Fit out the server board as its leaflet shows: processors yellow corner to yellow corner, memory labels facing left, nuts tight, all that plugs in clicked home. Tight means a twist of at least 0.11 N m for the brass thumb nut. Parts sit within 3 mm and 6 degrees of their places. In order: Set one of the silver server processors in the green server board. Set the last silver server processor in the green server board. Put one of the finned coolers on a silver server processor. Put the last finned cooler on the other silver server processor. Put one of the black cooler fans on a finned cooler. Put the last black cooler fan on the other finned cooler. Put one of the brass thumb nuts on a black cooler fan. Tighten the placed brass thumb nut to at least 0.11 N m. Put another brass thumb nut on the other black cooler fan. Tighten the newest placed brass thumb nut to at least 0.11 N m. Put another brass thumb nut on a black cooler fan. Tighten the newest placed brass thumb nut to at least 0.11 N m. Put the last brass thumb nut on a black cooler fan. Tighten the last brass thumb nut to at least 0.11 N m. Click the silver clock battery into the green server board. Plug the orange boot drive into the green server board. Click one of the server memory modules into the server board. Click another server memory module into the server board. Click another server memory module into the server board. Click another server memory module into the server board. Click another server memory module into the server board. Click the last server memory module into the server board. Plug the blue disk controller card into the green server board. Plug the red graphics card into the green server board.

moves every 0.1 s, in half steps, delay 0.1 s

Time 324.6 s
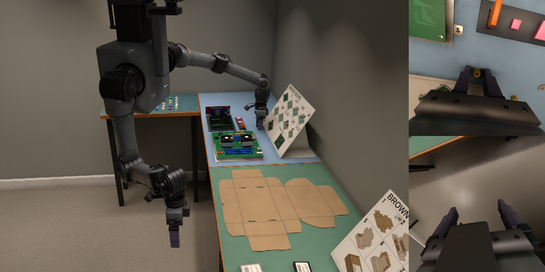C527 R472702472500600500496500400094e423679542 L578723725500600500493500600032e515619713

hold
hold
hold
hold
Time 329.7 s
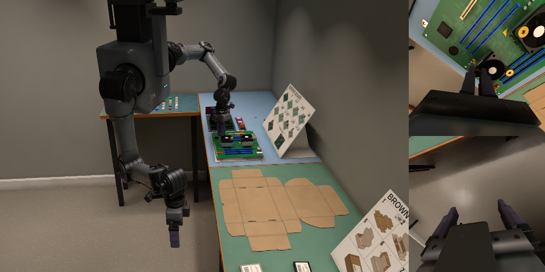C527 R472702472500600500496500400094e423679542 L518705667500600500551500414014e496607731

L503500501500614500500
L503500501500614500500
L503500501499616498500
L503500501499616498500e502494496
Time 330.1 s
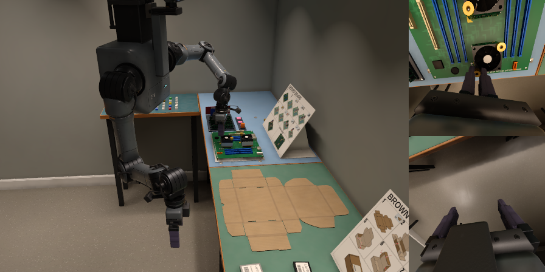C527 R472702472500600500496500400094e423679542 L518705668500600500466500406014e496607731

L502500499500616500500
L502500499500614500500
L502500499499614498500
L502500499499616498500
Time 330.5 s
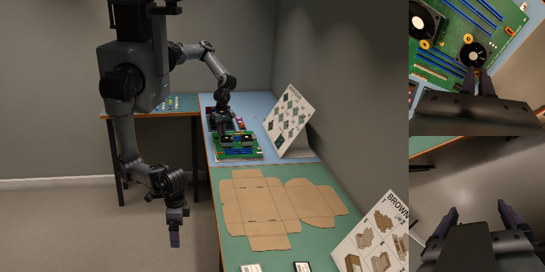C527 R472702472500600500496500400094e423679542 L518705668500600500406500466014e496606731

L502500499500616500500
L502500499500616500500
L500500500500616500500
L500500500500608500510
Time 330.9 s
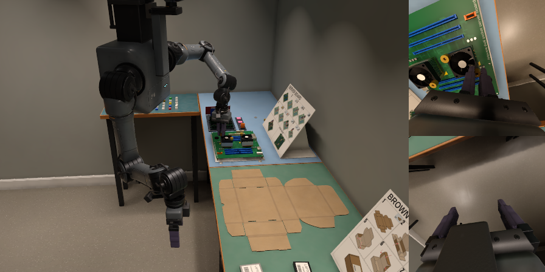C527 R472702472500600500496500400094e423679542 L518705668500600500414500551014e496607731

L500500500500566500509
L500500500500522500500
hold
hold
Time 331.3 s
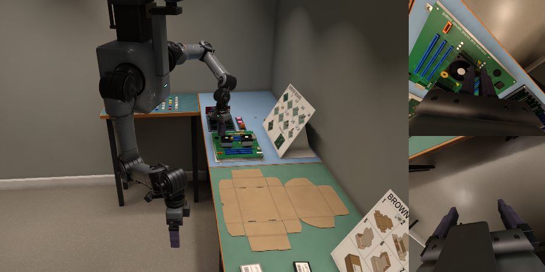C527 R472702472500600500496500400094e423679542 L518705668500600500442500581022e496607731

hold
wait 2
L500500500500452500500
L500500500500402500500e503494501
L500500500500384500500
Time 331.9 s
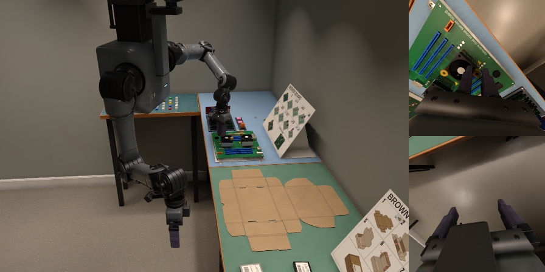C527 R472702472500600500496500400094e423679542 L518705668500600500430500571023e496607731

L500500500500384500500
L498500501500384500500
L500500500500384500500
L500500500500384500500
